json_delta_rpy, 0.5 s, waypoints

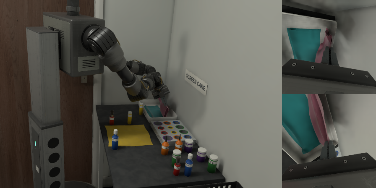R 658 -125 110, 40 -24 -88, 76 -46 47, 2. L 744 23 109, 40 -24 -89, 76 -45 46, 3. Base. Camera -574 -1323 797, 60 72 -34, 78 -62 7

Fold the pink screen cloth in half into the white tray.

{"right": {"position": {"x": -20.4, "y": 8.7, "z": -18.5}, "rotation": {"roll": 0.5, "pitch": 0.3, "yaw": 1.6}, "grip": 0.00}, "left": {"position": {"x": -24.6, "y": 11.4, "z": -18.7}, "rotation": {"roll": 0.4, "pitch": 0.1, "yaw": 1.5}, "grip": 0.01}}
